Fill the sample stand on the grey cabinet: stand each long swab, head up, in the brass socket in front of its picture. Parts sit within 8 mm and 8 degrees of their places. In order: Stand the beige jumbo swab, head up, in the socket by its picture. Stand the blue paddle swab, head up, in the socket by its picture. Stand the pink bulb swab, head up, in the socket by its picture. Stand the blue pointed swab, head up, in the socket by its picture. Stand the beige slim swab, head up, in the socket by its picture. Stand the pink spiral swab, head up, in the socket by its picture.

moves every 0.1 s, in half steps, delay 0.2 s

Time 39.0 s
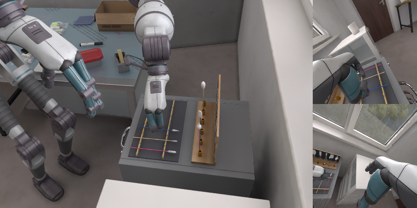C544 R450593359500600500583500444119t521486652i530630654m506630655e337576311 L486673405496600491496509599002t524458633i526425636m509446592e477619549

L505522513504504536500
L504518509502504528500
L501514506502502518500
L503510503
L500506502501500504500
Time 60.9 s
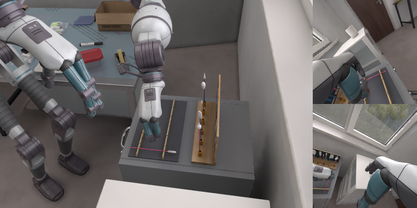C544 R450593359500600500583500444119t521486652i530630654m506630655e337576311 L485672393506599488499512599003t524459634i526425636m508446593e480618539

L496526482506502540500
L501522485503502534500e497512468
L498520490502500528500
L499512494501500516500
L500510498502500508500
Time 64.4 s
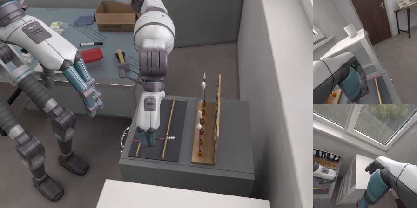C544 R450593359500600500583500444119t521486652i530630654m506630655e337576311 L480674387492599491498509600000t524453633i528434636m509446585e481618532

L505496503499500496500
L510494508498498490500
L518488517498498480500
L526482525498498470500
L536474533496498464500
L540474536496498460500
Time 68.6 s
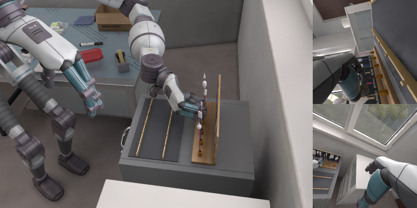C544 R450593359500600500583500444119t521486652i530630654m506630655e337576311 L530667412592534481512521597000t524453633i528435635m509446584e463635560

L500510500
L500506500t501498499i500501500m500500501
hold
hold
hold
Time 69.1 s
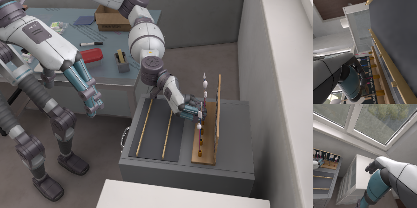C544 R450593359500600500583500444119t521486652i530630654m506630655e337576311 L530670413592534481512521597000t524453633i528434636m509446585e462636560

Lt500499499i500501499
L500502500t499500500i500501500
Lt500501500i500499500
L498502500t500501500
Lt501501500i500498500
L496500501t501502500
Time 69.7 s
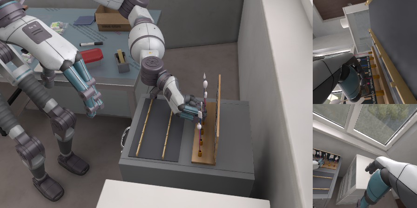C544 R450593359500600500583500444119t521486652i530630654m506630655e337576311 L530670413592534481512521597000t524454633i527434636m509446585e462637560

L494500501500500502500t500504500i499496500
L490500502501500504500t500501500m500500502
L484498501502500508500t499503500i499495499m500501504
L476496503500500510500i500496499m500501504
L471490508500500510500t500502500m500501504
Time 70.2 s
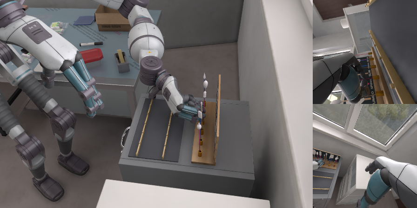C544 R450593359500600500583500444119t521486652i530630654m506630655e337576311 L529670413592535481512521597000t524457633i527430636m509446586e462636560

L466488515502500512500t500499500m500500503e510472520
L465480528502500512500t500503500i499496500m500499503e511462532
L466476542502500512500t500506500i499493500e505458544
L467472556502500510500t500510501i499490500e500452557
L469468566502500510500t500511501i499490500
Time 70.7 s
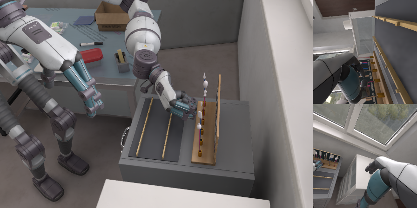C544 R450593359500600500583500444119t521486652i530630654m506630655e337576311 L521668416588544482510521597002t524459633i527425635m509447592e464631564

L472470571502500512500t500509500i498490500
L476472570502500512500t500507500i499494500
L479474566502500512500t500504499
L484476559502500510500i500499500
L489482545502500508500
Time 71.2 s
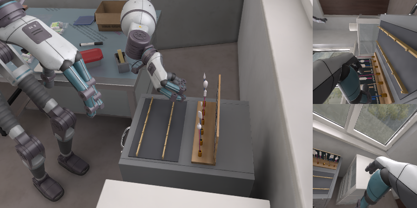C544 R450593359500600500583500444119t521486652i530630654m506630655e337576311 L513661432584552483508520598024t524473634i525410635m509446593e463617580

L492488530501500506500
hold
L499498504500500502500
hold
hold
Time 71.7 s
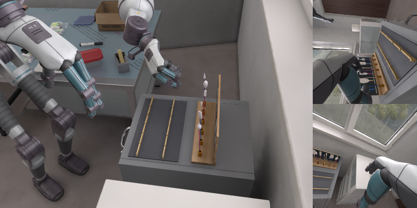C544 R450593359500600500583500444119t521486652i530630654m506630655e337576311 L510657442580557483507519598027t524475633i525409635m509446593e460608589

hold
hold
hold
hold
hold
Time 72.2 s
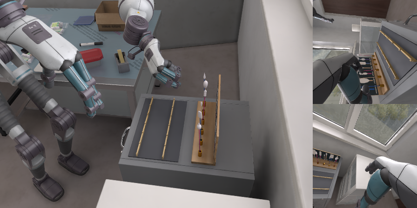C544 R450593359500600500583500444119t521486652i530630654m506630655e337576311 L510657442580557483507519598027t524475633i525409635m509446593e461607589

hold
hold
hold
hold
hold
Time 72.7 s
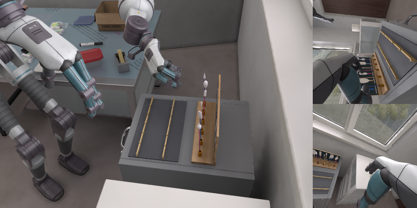C544 R450593359500600500583500444119t521486652i530630654m506630655e337576311 L510657442580557483507519598027t524475633i525409635m509446593e461607589

done
